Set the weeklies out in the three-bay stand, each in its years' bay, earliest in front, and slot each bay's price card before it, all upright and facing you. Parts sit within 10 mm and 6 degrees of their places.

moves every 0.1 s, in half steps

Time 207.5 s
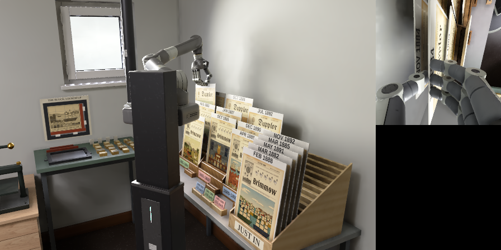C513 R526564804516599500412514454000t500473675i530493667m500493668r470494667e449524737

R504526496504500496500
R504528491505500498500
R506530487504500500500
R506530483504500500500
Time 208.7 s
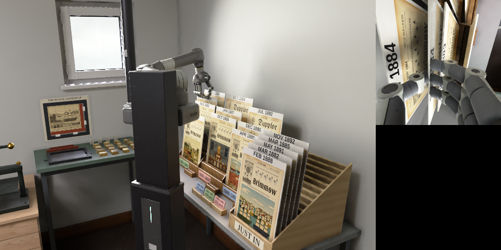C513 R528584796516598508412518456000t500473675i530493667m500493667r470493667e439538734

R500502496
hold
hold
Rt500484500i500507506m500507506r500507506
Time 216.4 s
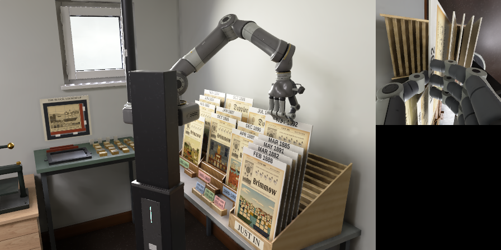C513 R601579584508600504411509455000t500474676i530494667m500494666r470494666e553479666

R507402526498500504500
R504396542e459468529
R500394554501500503500
R499398564501500503500
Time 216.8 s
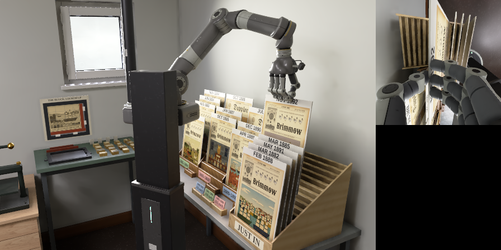C513 R602554592507600503411507455000t500474676i530494667m500494666r470494666e543471672

R501398570
R503400571500500504500
R506400568
R510398565
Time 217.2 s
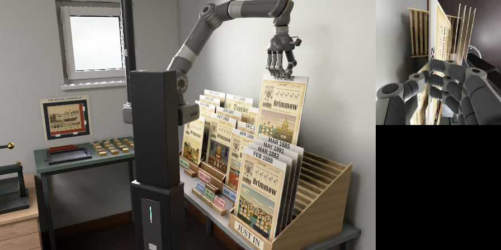C513 R602532607505600502411506455000t500474676i530494667m500494666r470493666e531465678

R510394561501498503500
R509392558
R512392557503500499500
R514394561504500497500
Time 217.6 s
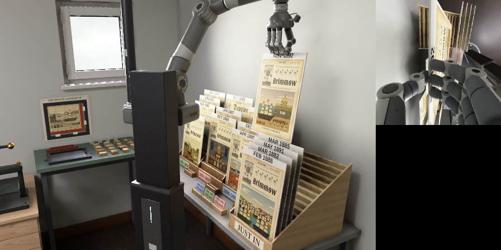C513 R604508620506600502411506455000t500473676i530493666m500493666r470492666e524460677

R513400567504500497500
R516408580
R519422592503500499500
R523442606504500497500
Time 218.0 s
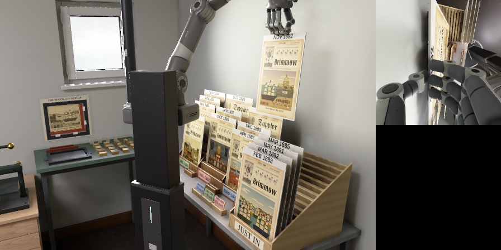C513 R608488637508600503411508456000t500472677i530492665m500492665r470492665e522458675

R524462613
R523482619503498499500
R524496617
R522508607
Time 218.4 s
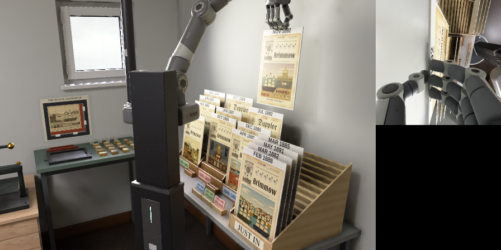C513 R613482662509600504411510455000t500472677i530492665m500492665r470491665e523461681

R519516592e513526542
R512518566e506522537
R507516544
R504508520
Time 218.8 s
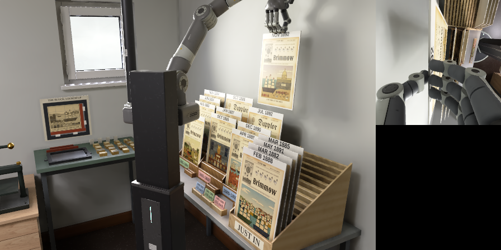C513 R616486678509600504411510455000t500472677i530492665m500492665r470491665e525466689

R501500503501500498500
hold
hold
R495520497
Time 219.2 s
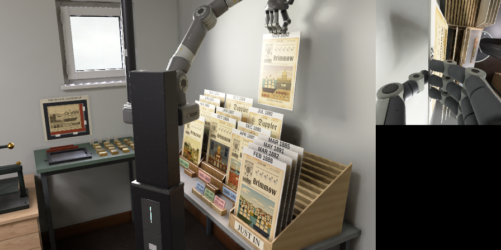C513 R616487679509599505411510455000t500472677i530492665m500492665r470491665e525466689

R489546495
R483574494499500502500
R479592492498500504500
R479604487497500505500
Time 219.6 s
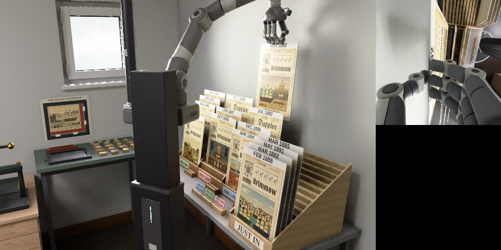C513 R613502677508600505411509455000t500472677i530492665m500491665r470491665e519469699

R482608482499500506500
R485606477502500505500
R485604472504500506500
R487596471506500505500e513528522
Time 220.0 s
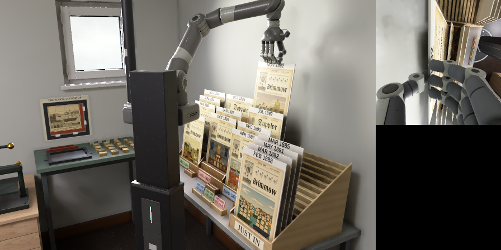C513 R609526673503600506411506455000t500472677i530491665m500491665r470491665e518475707

R488586474505500503500
R490576479504500502500
R489566486
R491552491
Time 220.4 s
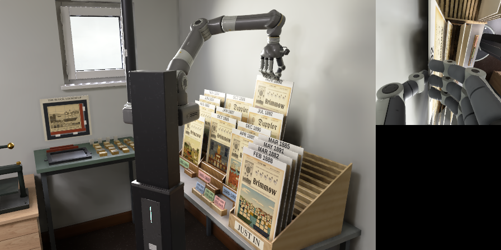C513 R607544668502600509411506455000t500472677i530491665m500491665r470491665e521480711

R493540496500500500500
R496528496
R498516490501500498500
R502508483502500496500
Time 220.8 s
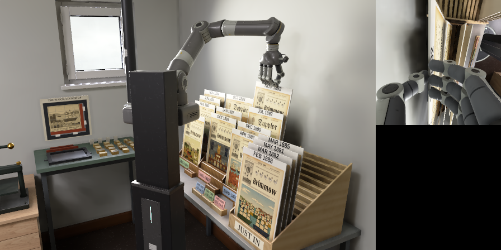C513 R606551667502599510411506455000t500472677i530491665m500491665r470491665e521482713

R503504481502502496500
R504510488502502496500
R504518500501500494500
R504524506501500494500
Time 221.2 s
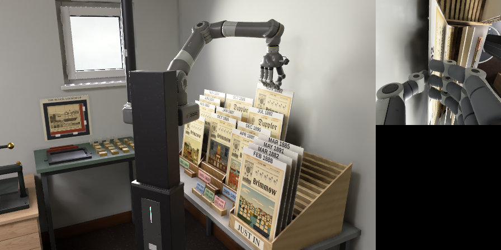C513 R607554664505599511411509456000t500472677i530492665m500491665r470491665e522483713

R503526508501500494500
R500528509498500495500
R494530513
R490532515495500497500
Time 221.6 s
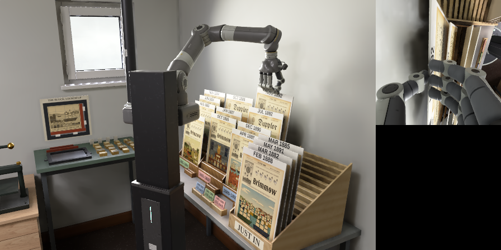C513 R607561667508599511411513456000t500472677i530491665m500491665r470491665e521487717

R488534514495500497500
R490532515496500500500
R494532513496500500500
R496532513496500500500
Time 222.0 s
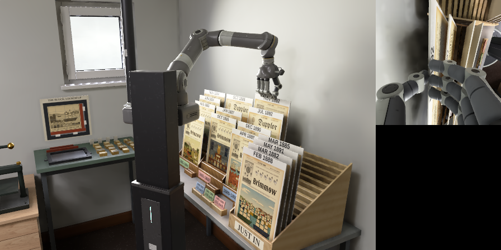C513 R605568670509599507411511456000t500472677i530491665m500491665r470491665e519493723

R493532514496500500500
R494530513496500500500
R495524511497500501500
R497514505
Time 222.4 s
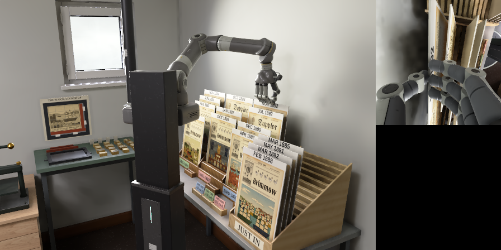C513 R604575672508600504411509455000t500472677i530491665m500491665r470491665e518498726

hold
hold
Rt500483500i500509507m500509507r500509507
Rt500482499i500512508m500512508r500512508
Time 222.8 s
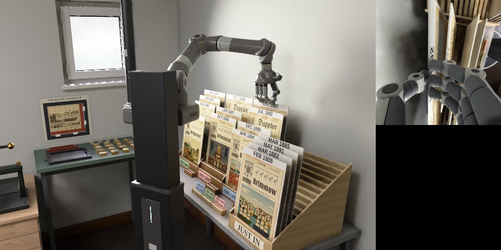C513 R604575672509600504411510455000t500472677i530491665m500491665r470491665e518498727

Ri500515509m500515509r500515509
R500502500t500487499i500511507m500511507r500511507
Rt500499499i500503502m500503502r500503502
Rt500505500i500498499m500498499r500498499
